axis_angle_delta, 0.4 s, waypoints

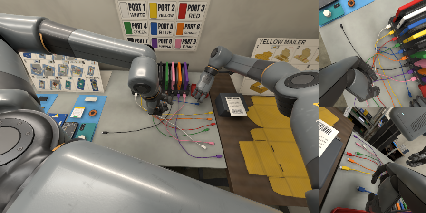R 556 -57 53, -2 15 -99, -98 18 5, 13, tips 17 26 108, 26 67 109, 6 44 75, -13 40 67. L 387 78 158, 43 -64 -64, 28 -58 77, 15, tips 17 -30 123, 25 -61 125, 6 -62 124, -13 -40 67. Base. Head 18 58. Camera 116 22 577, 51 17 -84, 31 -95 0

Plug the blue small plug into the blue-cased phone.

right position: 0.3 0.8 -2.2; rotation: 0.65 -0.32 -0.69 0.7; gripper: 1.3; thumb: 0.0 0.0 0.0; index: 0.0 0.0 0.0; middle: 0.0 0.0 0.0; ring: 0.0 0.0 0.0
left position: 0.0 0.0 0.0; gripper: 1.6; thumb: -0.1 0.0 0.0; index: 0.0 -0.2 0.0; middle: 0.0 0.0 0.0; ring: 0.0 -0.1 0.0
base: 0.0 0.0 0.0
head: 0.1 0.0
